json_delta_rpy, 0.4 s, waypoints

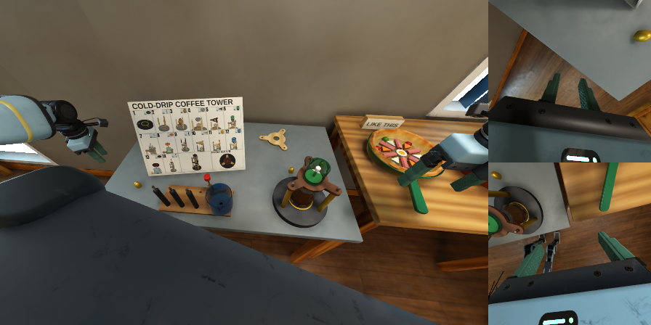R 483 -300 1042, 0 0 -100, 24 -97 0, 104. L 369 721 847, 0 0 -100, -76 -64 0, 36. Base. Head 20 52. Camera 161 26 1355, 58 21 -78, 34 -94 0

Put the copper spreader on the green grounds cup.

{"right": {"position": {"x": 0.1, "y": 0.1, "z": -0.2}}, "left": {"position": {"x": -0.1, "y": -0.1, "z": 0.0}, "rotation": {"roll": 0.1, "pitch": 0.0, "yaw": 0.1}}, "base": {"forward": 9.8, "left": 11.1, "turn_left": -1.3}}
